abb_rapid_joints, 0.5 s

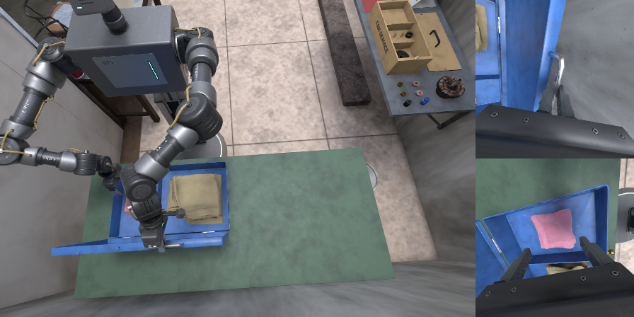R joints 81 30 -117 114 -61 -31 80, 447 -215 191, 20 0 -98, -98 1 -20, 94. L joints 109 6 -113 66 -61 -4 61, 752 98 494, 57 -1 -82, 82 -1 57, 10. Torso joints 941. Base. Camera 764 371 1333, -34 0 -94, 7 100 -3
T_ROB_R: MoveAbsJ [80.6,30.4,-117.0,113.7,-61.2,-31.0,80.2], vmax, fine, tool0;
T_ROB_R: g_MoveTo 94.3;
T_ROB_L: MoveAbsJ [109.0,6.2,-113.0,65.6,-60.6,-4.4,60.6], vmax, fine, tool0;
T_ROB_L: g_MoveTo 9.9;
Set_torso [940.8];
Set_base [0.0,0.0,0.0];

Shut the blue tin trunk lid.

T_ROB_R: MoveAbsJ [80.7,30.3,-117.0,113.7,-61.3,-31.0,80.4], vmax, fine, tool0;
T_ROB_L: MoveAbsJ [111.8,12.9,-108.4,89.9,-68.1,-12.1,75.6], vmax, fine, tool0;
T_ROB_L: g_MoveTo 7.0;
